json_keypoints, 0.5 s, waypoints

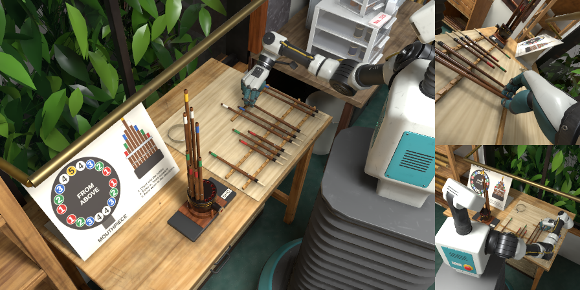R 487 -351 50, 7 22 -97, 26 94 23, 4, tips 15 38 124, 23 57 125, 6 58 125, -10 41 57, -22 41 52. Base. Camera 175 750 1136, 25 -60 -76, -92 -38 0
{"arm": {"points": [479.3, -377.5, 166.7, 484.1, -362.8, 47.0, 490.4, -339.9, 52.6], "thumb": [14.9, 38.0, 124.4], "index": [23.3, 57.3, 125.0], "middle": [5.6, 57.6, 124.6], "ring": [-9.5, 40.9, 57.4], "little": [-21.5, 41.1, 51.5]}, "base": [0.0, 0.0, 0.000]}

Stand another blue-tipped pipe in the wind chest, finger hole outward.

{"arm": {"points": [489.6, -378.3, 238.3, 498.5, -395.0, 119.4, 505.2, -376.2, 118.9], "thumb": [16.2, 51.3, 119.6], "index": [21.8, 50.6, 122.3], "middle": [5.6, 52.3, 122.3], "ring": [-10.5, 42.1, 56.2], "little": [-21.2, 41.0, 51.4]}, "base": [0.0, -0.1, 0.000]}
